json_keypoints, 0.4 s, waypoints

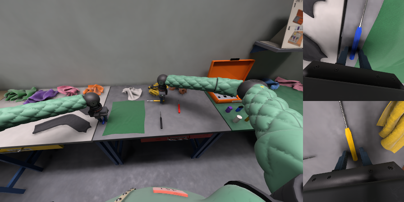R 781 -148 817, 0 0 -100, 99 -10 0, 37. L 609 309 817, 0 -1 -100, 2 -100 0, 32. Base. Head -5 44. Camera 145 -5 1441, 71 -6 -70, -9 -100 0
{"right": {"points": [781.0, -147.7, 936.6, 752.1, -145.1, 816.7, 809.0, -151.0, 816.5]}, "left": {"points": [609.1, 309.2, 937.2, 609.1, 282.6, 817.3, 608.2, 334.6, 817.1]}, "base": [0.0, 0.0, 0.000], "head": [-0.088, 0.767]}

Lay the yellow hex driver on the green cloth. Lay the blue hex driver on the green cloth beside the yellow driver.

{"right": {"points": [780.4, -148.0, 934.2, 770.0, -147.4, 814.2, 790.1, -149.4, 814.1]}, "left": {"points": [607.6, 310.5, 935.8, 608.3, 299.7, 815.9, 608.0, 319.7, 815.7]}, "base": [0.0, -0.1, 0.000]}
